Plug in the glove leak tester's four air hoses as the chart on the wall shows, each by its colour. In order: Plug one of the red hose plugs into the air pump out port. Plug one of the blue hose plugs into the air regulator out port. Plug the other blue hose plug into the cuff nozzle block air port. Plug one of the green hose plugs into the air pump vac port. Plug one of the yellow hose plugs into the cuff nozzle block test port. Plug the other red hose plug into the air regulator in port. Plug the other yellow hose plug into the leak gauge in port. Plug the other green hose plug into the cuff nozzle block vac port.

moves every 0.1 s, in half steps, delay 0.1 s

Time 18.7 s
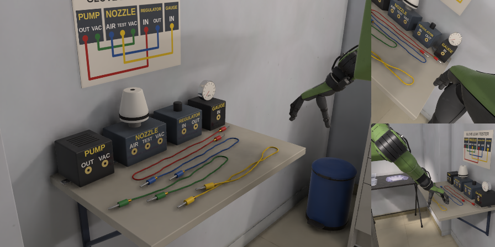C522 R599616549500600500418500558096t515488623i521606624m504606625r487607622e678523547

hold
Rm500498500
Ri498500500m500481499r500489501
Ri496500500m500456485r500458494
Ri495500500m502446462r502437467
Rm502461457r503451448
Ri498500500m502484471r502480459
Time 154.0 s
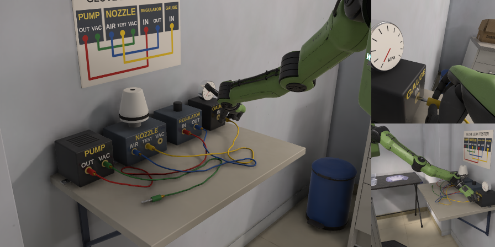C522 R534633592470587539570492571003t517534606i518558608m507545563r490543556e572563502

R496498504509504525500t502512495i503487492r500500499
R496500504507504523500t503515493i504485490
R494500503505502524500t503517491i504483488
R494500503505502524500t504519489i505481486
R494498505503504524500t504522486i505480486
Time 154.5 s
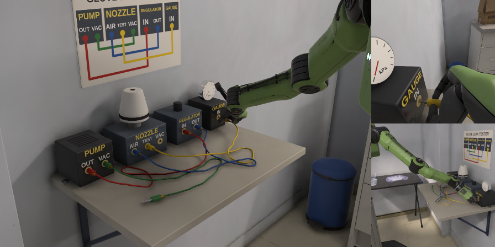C522 R533633592453575546573504568003t516534606i518558608m507545563r490543556e579564502

R494498505503504524500t504523485i505479485
R492496505503504524500
R489496509500506516500
R485496514499508508500
hold
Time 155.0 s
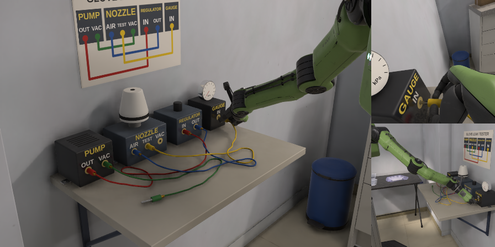C522 R533633593441565549574517566002t515534606i518558608m507545563r490543555e582564502

R487496511
hold
hold
R489498511498506500500
R485498514496512500500
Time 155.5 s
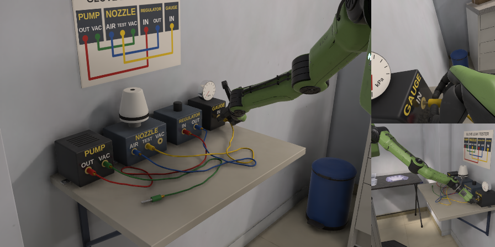C522 R531633594442564550575518564002t515535606i518558609m507545563r490543555e579564501

R482498516496512502500
R480498520496506502500
R478500522496502504500
R478500522
R476500523498498502500
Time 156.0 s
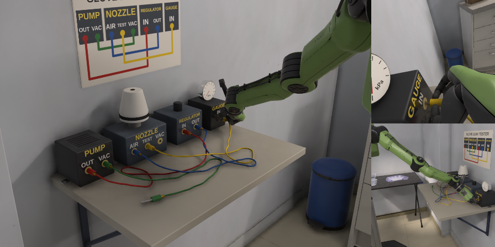C522 R530632594444565551578522558002t512535605i518559609m507545562r490543555e569563501

R476500523500492502500
R476500523502490504500
R480500520502490502500
R486498516504490500500
R491498509506490499500
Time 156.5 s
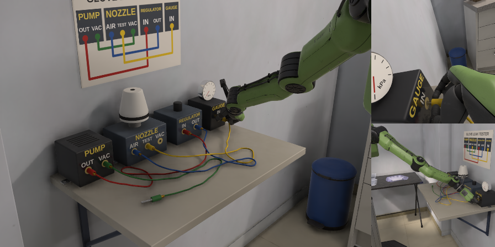C522 R530632595442565549575521563002t512535605i518559609m507546561r490543555e571564501

R493498507504492500500
Rt507522487i505477484m500500501
R493498507
hold
hold
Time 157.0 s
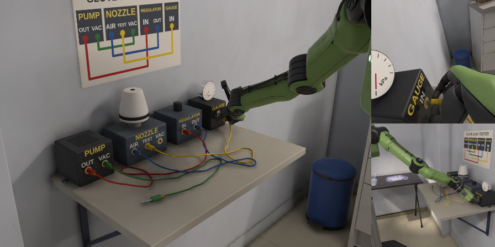C522 R530632595440564548573518566002t513535606i518559609m507545562r490543554e576565502

R489498509496508502500
R487498511494518503500
R485498510490522503500
R483498510490520503500
R483498512494508503500
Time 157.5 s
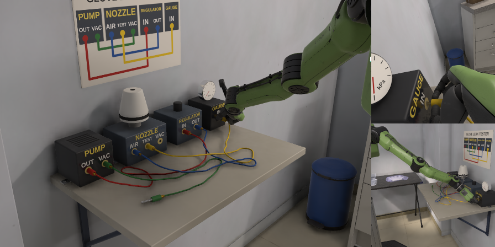C522 R530632595445565552579521558002t512535606i518558609m507546562r490544555e571564501

R485498514500496502500
R488498515504486502500
R486498516506482501500
R484500516502486502500
R482500516498496502500
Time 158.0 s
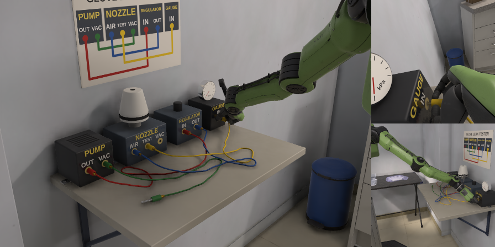C522 R530632595443565551577521560002t512535605i518558609m507546562r490544555e571564501

R480500516494506505500
R478500517492512505500
R478500520494504505500
R476500523498494504500
R476500523502488502500
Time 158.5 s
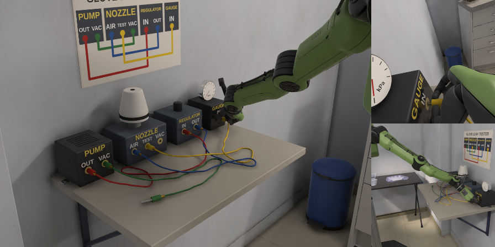C522 R530632595444565551579523557003t511534605i518558609m507546561r490544555e565562501

R486500516504488500500
R493498509506488499500
R498498500506490497500
R498498498504492498500
hold
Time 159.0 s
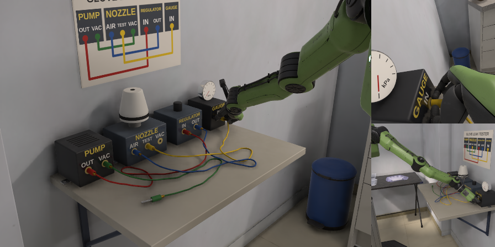C522 R529632596440564548573519565002t513534606i518558609m507545561r490543554e574564502

hold
Rt507523485i505477482
R496500498i505477483
R498502498500494502500t506517490i504483487m500499503r500499504
R500504498502488502500t504505497i501496495m500499504r500499505
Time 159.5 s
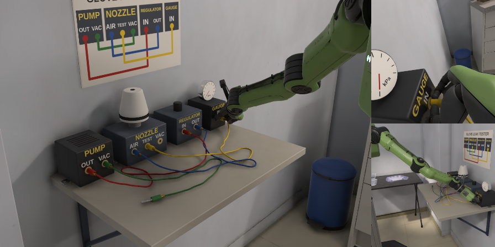C522 R529632596440564548573519566002t514535606i518558610m507545562r490543554e574564502

Rt504495500i500506498m499499510r500498510
R500506500t503493500i500507498m499499508r500499508
R502506500t501493501i499506499m499500508r500499508
R502508500t500497500i499503500m500500507r500500508
R506510499500498498500i500500501r500500508
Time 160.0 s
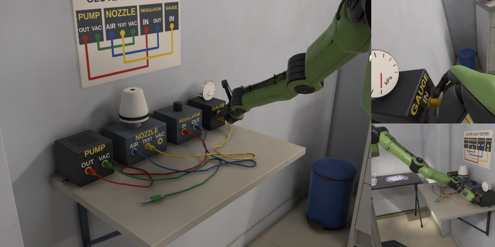C522 R529632595437563546569518570011t518529606i518565607m506543568r490540562e575564502

R510510497t500501500m500501508
R511510495500500500500i500499500m499501508
R514510497m499502509r499502504
Rm499502509r499502503
R510512499m500503509r499502502
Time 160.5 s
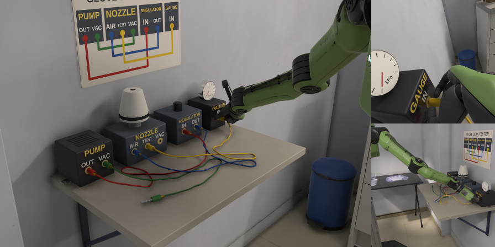C522 R529631594437563546569517570010t518529606i517565608m506542573r490540569e580564502

Rr500501500
R508514501498500500500
Rr500500499
Rm499503506
R510512503t500498500i500501500r500500499
R516498500502500500500
R526484495506502497500i500501500
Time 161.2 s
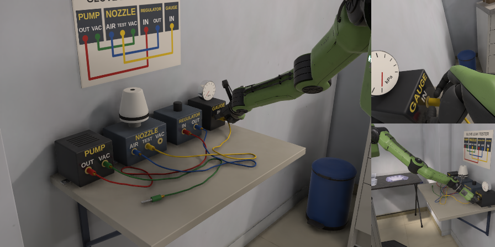C522 R529631594438563546569516570010t518529606i517565608m506543575r490541567e580564502

R537468490509502487500m499502504r501500499
R545458485512500477500m500500497
R554462476513500468500m500498495r500500499
R560470475510502467500m501498496
R562480477510502465500m500499498
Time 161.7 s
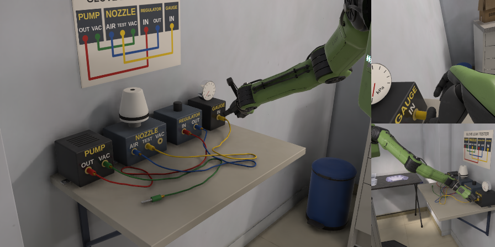C522 R540625591448568552571501570013t518527606i518566608m506545577r490541566e595557507

R568486481508502463500m500500499
R571490482508502463500m500500499
R569492483506502465500
R555496484505502471500
R541498488502502480500
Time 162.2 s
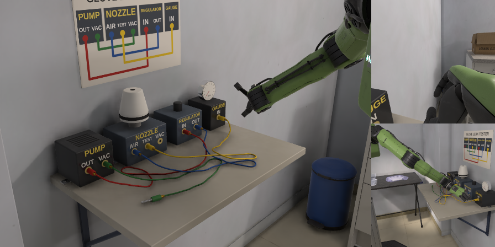C522 R559621585474577559567471568013t518527606i518566608m506544574r490541566e605548510

R523500493501502490500
hold
hold
hold
B504500500
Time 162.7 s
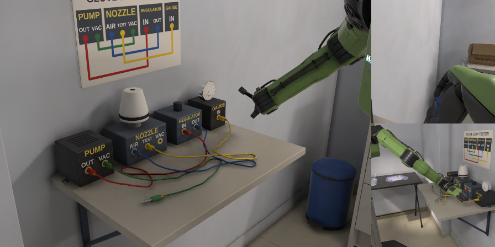C522 R563621584479578560566466567013t518527606i518566608m506543574r490541566e605547510

B517500500
B533500501
R492500501500500498500 B545500501
B548500501
B543500501
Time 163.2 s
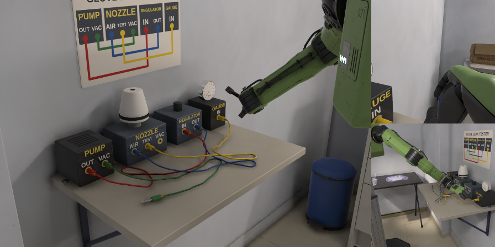C522 R547621586480578560565465567013t518527606i518566608m506543574r490541566e589547511

B529500500
hold
hold
hold
hold
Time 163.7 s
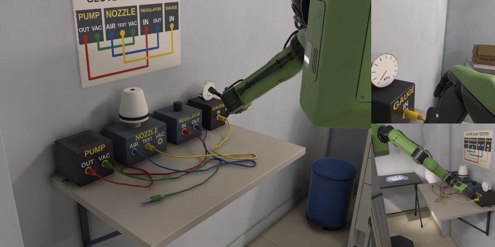C522 R541621586480578560566466567013t518527606i518566608m506543574r490541566e582547511

hold
R483510510496502498500
R476520519492502501500
R472528523488502501500
R471532525486504500500
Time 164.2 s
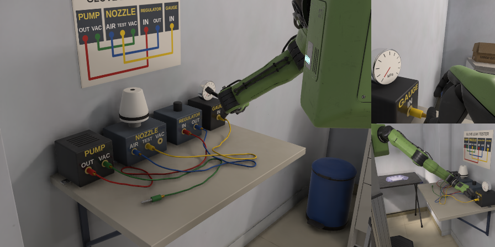C522 R537624588480580557566468568013t518527606i518566608m506543574r490541566e580551510

R473536525486504500500
R480536522486502502500
R490530515490500501500
R497520510492500501500
R498510504
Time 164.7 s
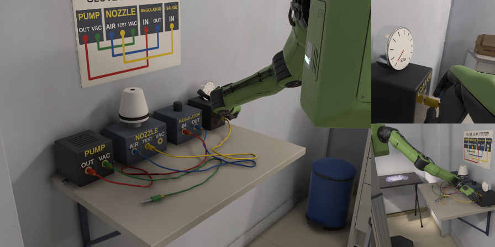C522 R532633594481586548568476570013t518527606i518566608m506543574r490541566e568561506

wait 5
R502500500
hold
hold
Rt500505500i501495500
hold
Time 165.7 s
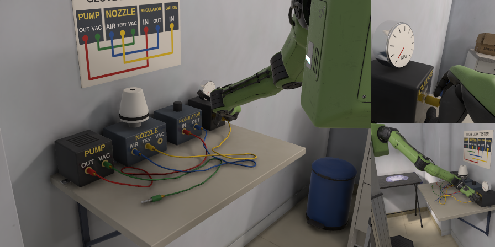C522 R532633594481586547568477570013t518527606i518566608m506543574r490541566e566562505

Ri500495500
Ri500495500
Rt499501500i500495500
Rt500502500i500500499
Rt500499500i500499499
Rt501504497i502493496m500500499r500500499
Rt501510495i502487494m500500497r500500497
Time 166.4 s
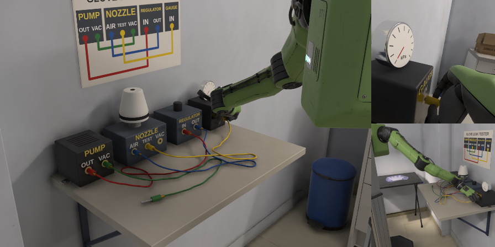C522 R532633594481586547568477570004t518532606i518560608m506543574r490541566e566562505

Rt502514493i503485492m500500497
Rm500500497r500500497
R500498498t501514493i503486492m500500497r500500497
Rm500500497
Rm500500497r500500497
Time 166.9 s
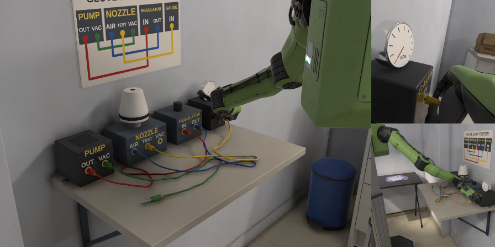C522 R532634594481586547568477570001t518535606i518558607m506544569r490541561e567562505

Rm500500497
R502498498500506502500t502519489i504481487m500500497r500501497
R504496498503516506500t502520488i504480486m500500497
R504496498503518506500t503521487i505479485m500501498r500501498
R502496498500514504500t503521487m500501498r500501498
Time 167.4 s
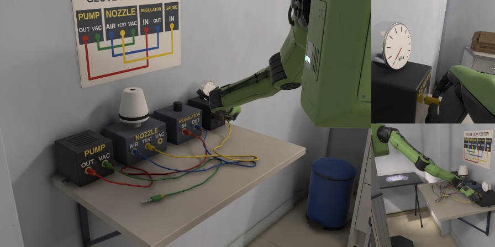C522 R532633594482585549574478564001t517535606i519558608m506544564r490542557e565563505

R500498500500508504500
R498498502500508504500
R496498504498508504500
R493498509498506504500
R489498511498504504500
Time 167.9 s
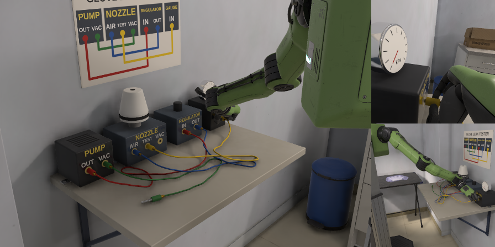C522 R532633594483585549578481559002t515535606i518558608m506545563r490543556e561563505

R489498511
R487498513498498502500
R487498513498494500500
R489496511500492498500
R489496511500490498500
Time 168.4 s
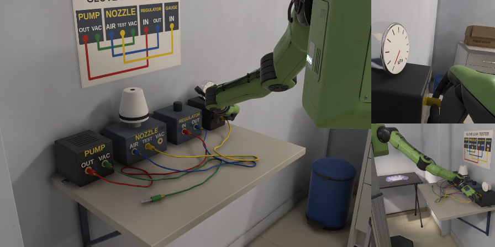C522 R531633595482586548578482561002t514535606i518557607m506545563r490543556e559563505

R493496509502488498500
R500496502504488496500t507521487i505480487r500501500
R502496498504492496500
R502496498502496496500
hold
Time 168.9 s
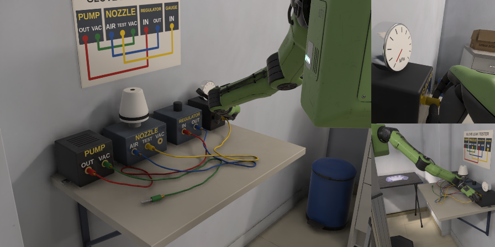C522 R531633595481585548573479566002t517534606i518557607m506545563r490543556e564563505

hold
hold
Rt502512494i502489494
R500498498t500500499i500499500
R500496496t500498500i500501500
R502494496502500500500t500497500i500502500
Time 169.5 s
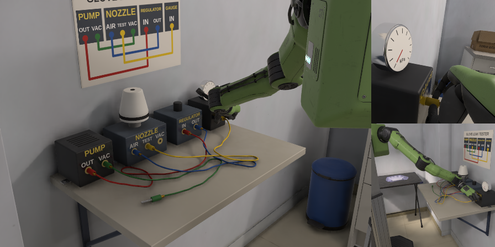C522 R531633595481586548572479566003t517533607i518558609m506545563r490543556e564562505

R500482486506500497500t500496500i500503499
R499470474510498497500t500493500i499509499m500499503r500499502
R494468460510490497500t500496500i499508500m500499506r500499505
R491474451508484497500i499505500m500500506r500499505
R486478441506480499500m500500506r500499505
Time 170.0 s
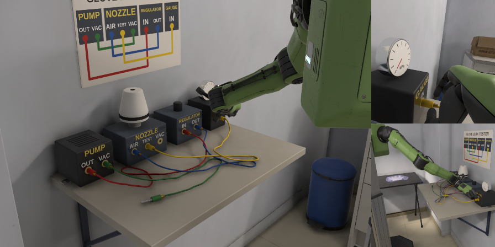C522 R531627589481583553569473567014t517526607i517567608m506543567r490542559e572559507

R481482434502476500500m500500505r500499505
R473486422498470502500m500500504r500499504
R468488413494466503500r500499503
R463494399488462501500
R456498390484460500500
